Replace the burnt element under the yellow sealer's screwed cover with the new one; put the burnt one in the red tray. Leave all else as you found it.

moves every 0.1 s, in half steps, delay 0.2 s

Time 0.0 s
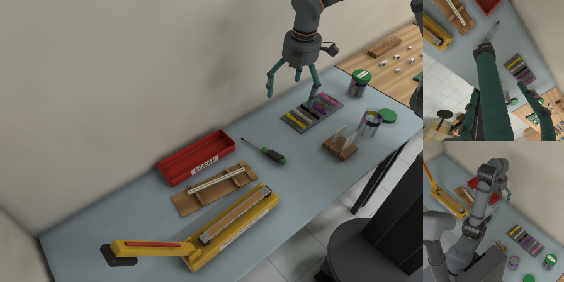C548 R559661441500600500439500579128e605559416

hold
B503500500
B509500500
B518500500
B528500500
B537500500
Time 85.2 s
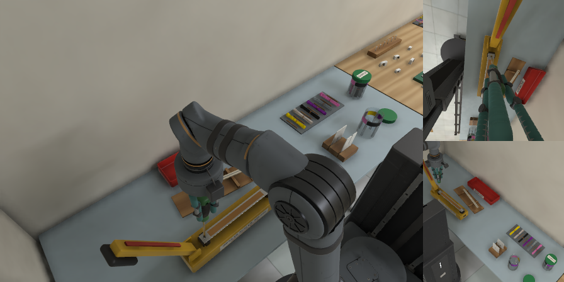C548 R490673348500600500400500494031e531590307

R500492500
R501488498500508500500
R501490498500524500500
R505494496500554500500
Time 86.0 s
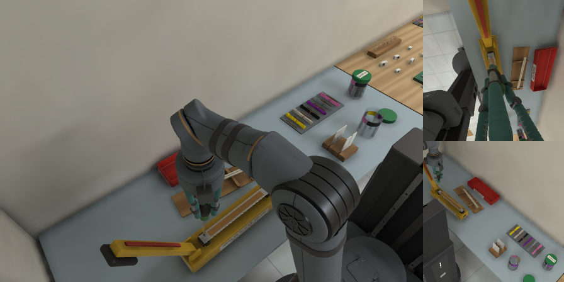C548 R491671346500600500410500544031e532590305

R497500489500618500500
R494500490500618500500
R491500491499620502500
R491500491501620503500
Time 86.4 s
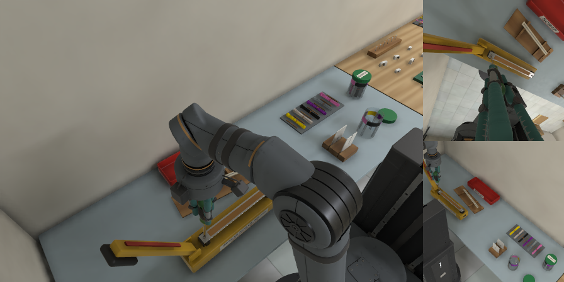C548 R490671344501600500477500597031e532590304

R489500495502618501500
R487498498500618500500
R488500501499618502500
R489500503499620502500
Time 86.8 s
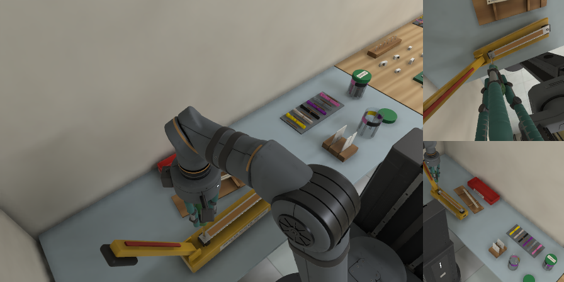C548 R488671342501600500561499579031e532591303

R488500505500620500500
R489498508502618501500
R493500510502620501500e495512502
R496498512502618501500
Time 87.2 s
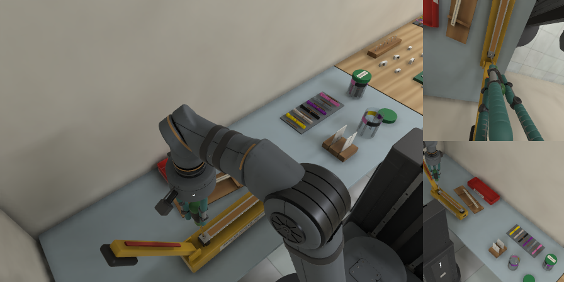C548 R486671343501600500600499501031e529592304

R499500511500618500500
R500500513500618500500
R503500513500618500500
R504500509502602501500
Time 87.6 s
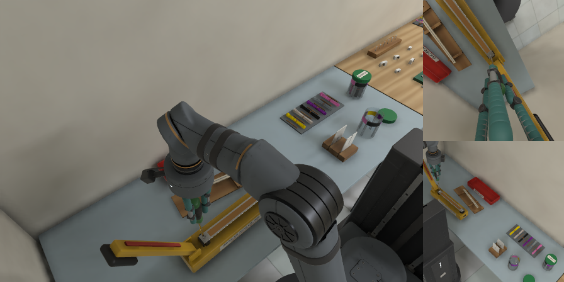C548 R485671346500600500563500422031e528594305

R504500505502572501500
R504498502500542500500
R501498503500518500500
hold
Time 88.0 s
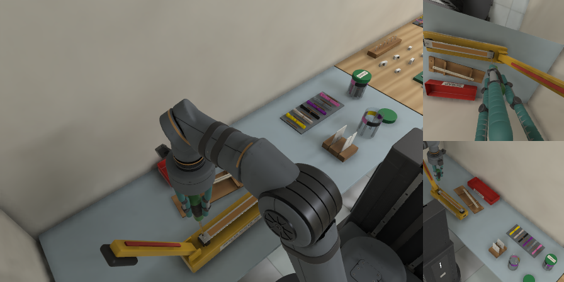C548 R486671347500600500503500400031e528595306

hold
R501500498
R502506501
R504516502500496500500
R500516500500468500500
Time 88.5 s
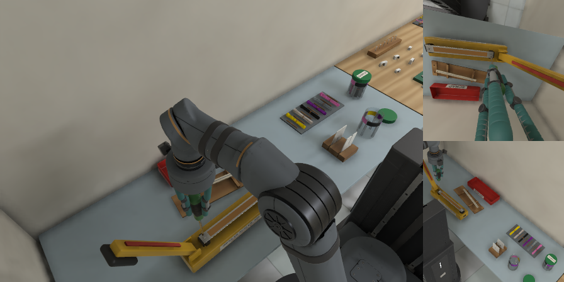C548 R486671348500600501498501400031e528595306

R496508495500424500500
R495504493500394500500
R496504491500386500500
R497504489500384500500
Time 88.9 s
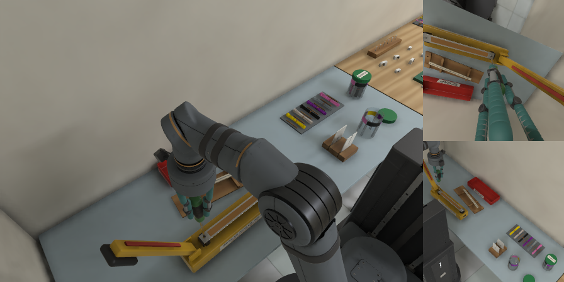C548 R486673347500600500525500403031e528595306

R499504488500384500500
R503504490500382500500
R505504491500384500500
R506504492500384500500
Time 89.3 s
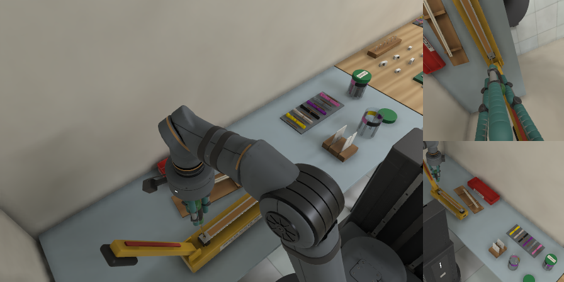C548 R485673345501600500590500456031e528593305

R510504494498384499500
R511504497498384499500
R510504498498384499500
R512504499501384498500
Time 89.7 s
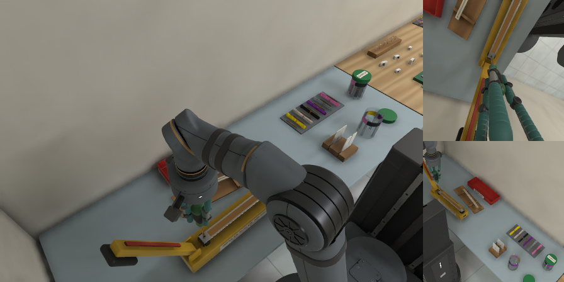C548 R487673343500600501592500539031e530592303

R511504501501384498500e504500497
R511504505499384497500e500506500
R509502509499384497500e499502506
R506502510501384498500
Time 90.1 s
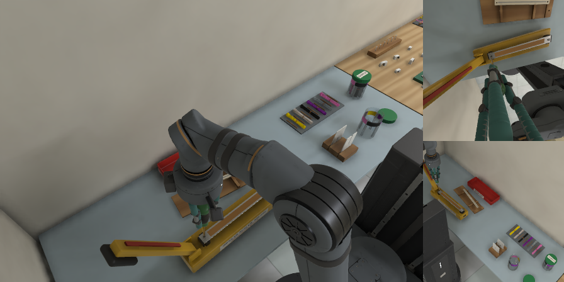C548 R490673343500600501530499596031e532591302

R505502512501384498500
R503502511501384498500
R501502512501384498500
R498502513501384498500
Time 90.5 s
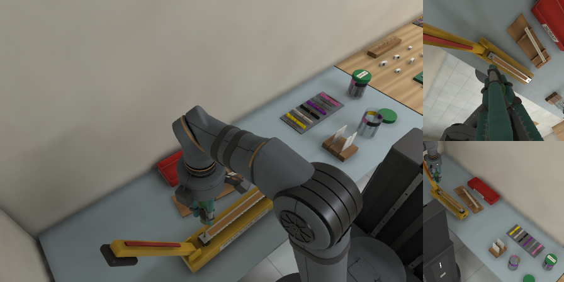C548 R491673345500600500446500584031e533590304

R496502512501386498500
R495502509501410498500
R497502505501456498500
hold
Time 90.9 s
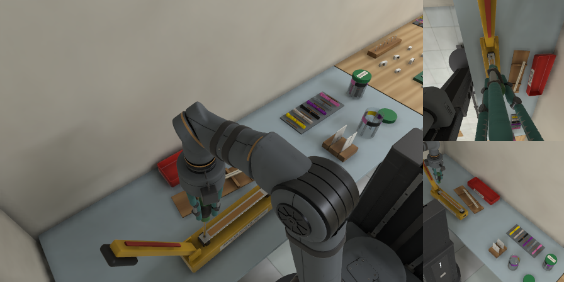C548 R491673347500600500401500514031e532590306

hold
R502494501
R502486501
R502480501500500500500
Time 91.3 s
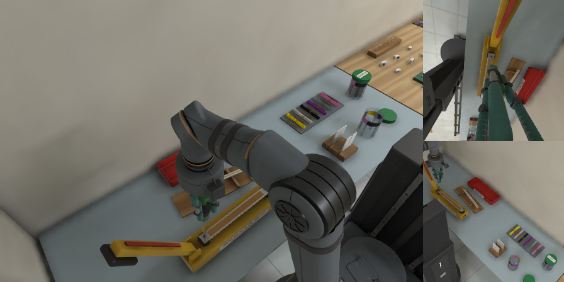C548 R490673348500600500400500494031e531590307

R503480504500504500500
R514482521502526505500
R529484540505552512500
R545486557505578516500
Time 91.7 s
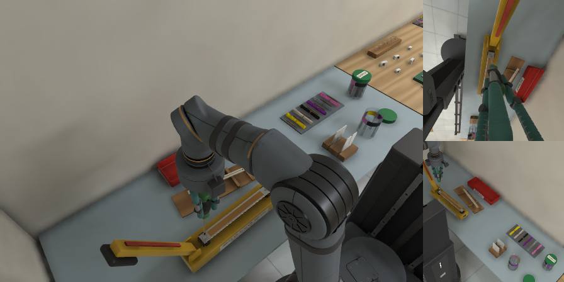C548 R491669348500600500400500495031e532590306

R555492568506596519500
R556506576504602522500
R556516576502602523500
R553518576498602526500
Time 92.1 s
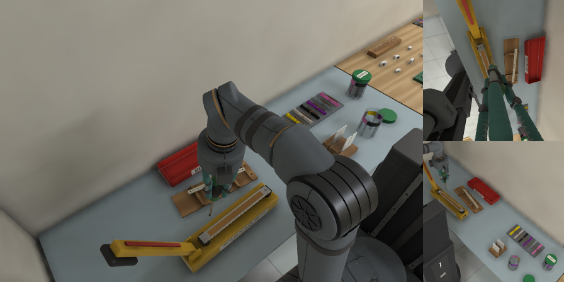C548 R499667360490599507413488548031e538588305

R550520577495600531500
R548522578492598534500
R547522580489598535500
R544522581487596538500
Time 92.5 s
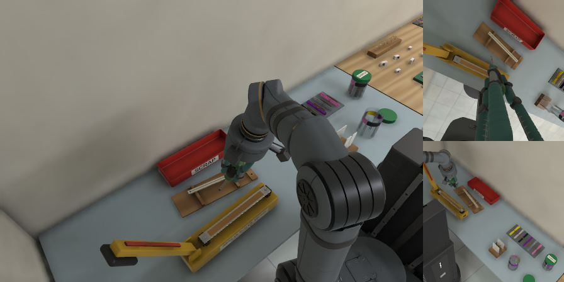C548 R511671377479596517474478594031e540588308

R543522583484596541500
R542520584480594544500
R541522586478592547500
R541522591476590551500
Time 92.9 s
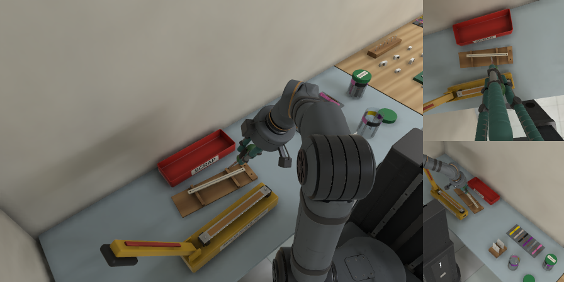C548 R519675392468591525541489590031e542589320

R543520592474588552500
R542520593471582553500
R540526590469578552500
R537540586469572552500e546542582
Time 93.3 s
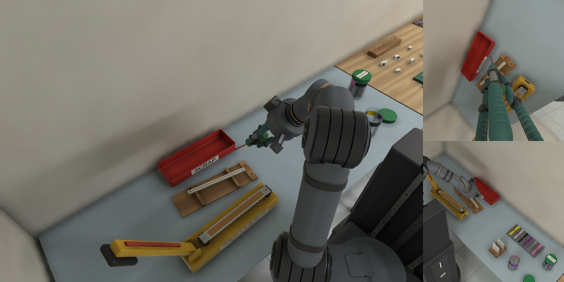C548 R530680414457583536589532534031e548593337

R535554581472566551507
R533564564479552545500
R527566543487536538500
R524568519499522533500
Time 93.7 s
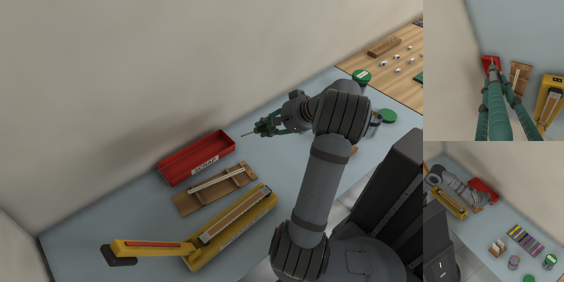C548 R539689433448574543572565475031e558602356

R521568497511510526500
R522568482513502518500
R525568477507500508510
R527572473494500495500
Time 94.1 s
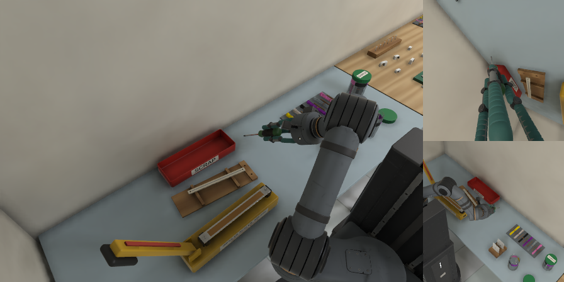C548 R545704438439561551547579461031e570615366

R524568474486500484500
R518548482486498484500
R509526491490498488500
R504512497495500493490
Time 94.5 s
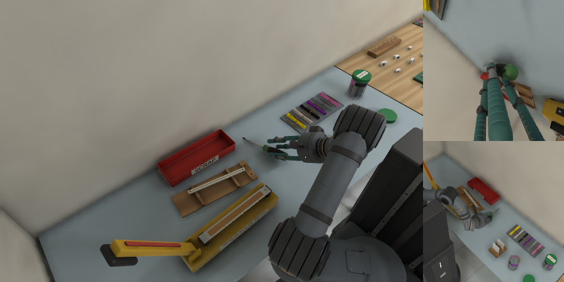C548 R551719433440562551547579460041e577624368

R501504498499500497510
R498498499500500500500
hold
hold
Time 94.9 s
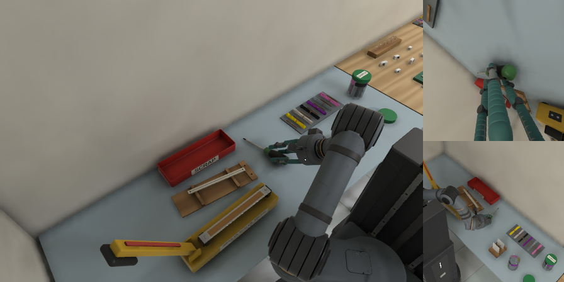C548 R552723432443567548552574457040e576624369

hold
hold
R504474497
R503448490501498498506
